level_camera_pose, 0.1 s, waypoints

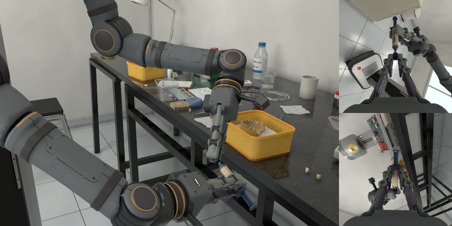R 124 371 560, 79 20 58, -39 90 22, 16. L 96 334 636, -25 66 -71, -34 -74 -58, 12. Camera 440, 0 36 93, 100 1 0
R531593390579520558461590522016 L524584409475566429466426442012

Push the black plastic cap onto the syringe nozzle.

R531592390579521558461590521000 L524584408475566429466426442000
